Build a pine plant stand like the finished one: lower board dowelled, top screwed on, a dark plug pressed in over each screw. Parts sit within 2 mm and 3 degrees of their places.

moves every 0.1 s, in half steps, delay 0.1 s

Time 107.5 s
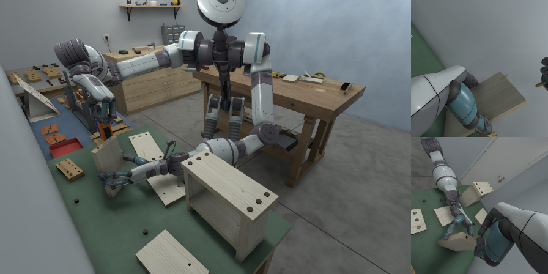C532 R408588415485596476586501449000t524545633i527569635m509555585e368579537 L412631409404499528528500596107t521501654i529374655m505375655e570636474

R508536498
R500530500500502500500
R498520501
R500506500
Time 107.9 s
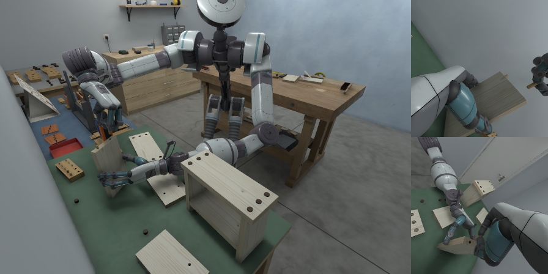C532 R410595414484596476586501448000t524545633i527569635m509555585e368581538 L412631409404499528528500596107t521501654i529374655m505375655e570636474

hold
R500500500
hold
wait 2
R498502501499500498500
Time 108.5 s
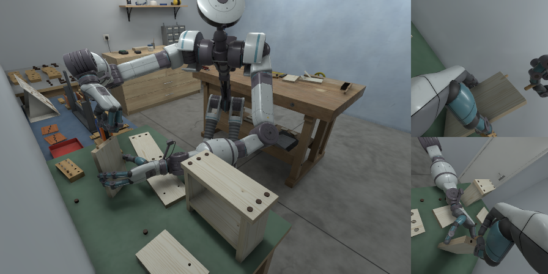C532 R410595414484596476586501448000t524545633i527569635m509555585e368581538 L412631409404499528528500596107t521501654i529374655m505375655e570636474

R497506502501500497500
R494510501502500495500
R493512499503500494500
R493514499503500494500
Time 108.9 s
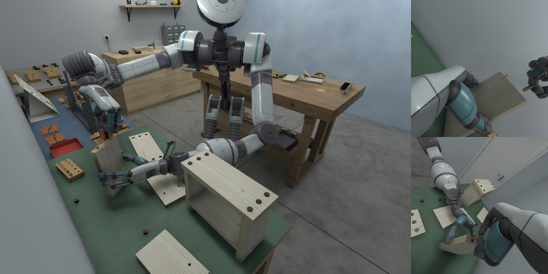C532 R409597415488596477586498448000t524545633i527569635m509555585e368583539 L412631409404499528528500596107t521501654i529374655m505375655e570636474

R496512500
R497510499
R500506500
R501506502
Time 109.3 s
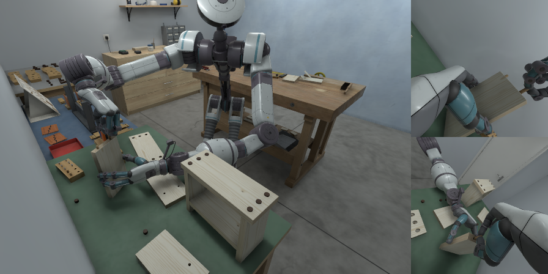C532 R408599414489597477586498448000t524545633i527569635m509555585e368584539 L412631409404499528528500596107t521501654i529374655m505375655e570636474

R501508502
R500508500
R500506500
hold
